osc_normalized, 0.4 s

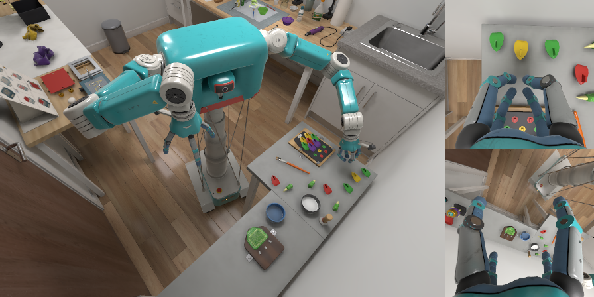R 405 -234 440, 1 0 -100, 0 100 0, 126, tips 0 -73 123, 72 0 123, 0 72 123, -72 0 123. L 535 471 85, 40 14 -91, 84 -45 31, 19, tips 0 16 123, 16 0 123, 0 -17 123, -16 0 123. Base. Camera 779 -293 965, -50 22 -83, 40 92 1

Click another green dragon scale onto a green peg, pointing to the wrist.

[0.015, 0.003, -0.005, 0.000, 0.000, 0.000, -1.00, 0.000, 0.000, 0.000, 0.000, 0.000, 0.000, 0.000, 0.000, 0.000, 0.000, 0.000, 0.000, 0.009, 0.002, -0.005, 0.000, 0.000, 0.000, 0.69, 0.000, 0.000, 0.000, 0.000, 0.000, 0.000, 0.000, 0.000, 0.000, 0.000, 0.000, 0.000, 0.329, -0.015, 0.125]
